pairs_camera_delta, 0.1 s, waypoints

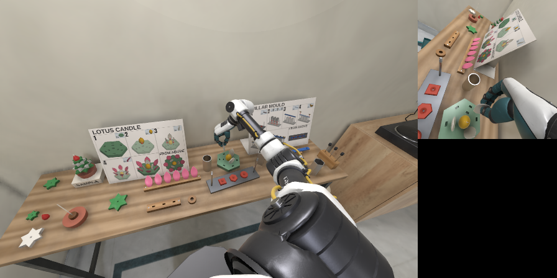R 74 23 826, 12 74 66, -99 4 14, 1, tips 16 38 125, 24 54 125, 8 53 125, -10 43 56, -22 42 51. Base. Head -42 42. Camera 728, 0 -74 -68

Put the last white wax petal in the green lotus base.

position x=+1 y=+3 z=+4 rotation rx=+0.1 ry=-0.3 rz=-0.4 grip=+1 thumb thumb_x=+0 thumb_y=+16 thumb_z=-5 index index_x=-2 index_y=-6 index_z=-3 middle middle_x=-2 middle_y=-9 middle_z=-5 ring ring_x=+0 ring_y=-1 ring_z=+0 little little_x=+0 little_y=+0 little_z=+0 | base forward=+0 left=+0 turn_left=+0.0 | head pan=+0.2 tilt=+0.0
